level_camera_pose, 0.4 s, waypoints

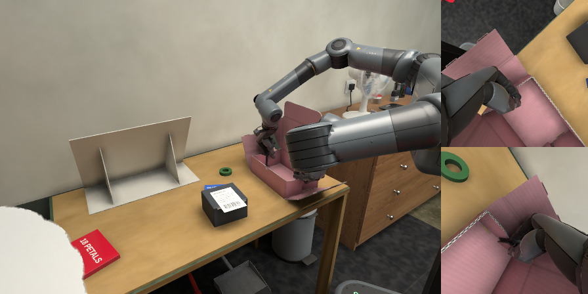R 201 529 1066, 39 91 -13, -40 29 87, 0, tips 16 36 123, 24 50 124, 6 51 124, -14 43 56. L 262 507 858, -42 64 64, -19 -75 63, 0, tips 17 -39 123, 24 -50 124, 6 -47 123, -12 -44 117. Base. Camera 592, -1 41 91, 100 3 0
R550632516539591487460529587000t500500500i500500500m500500500r500500500 L565627464458564564481425563000t500500500i500500500m500500500r500500500 B500500500

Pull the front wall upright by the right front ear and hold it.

R550632517538591486460530587002t500499500i500502500m500501500 L566628465458564564482425563000t501496499i500501499m500498501r499493504
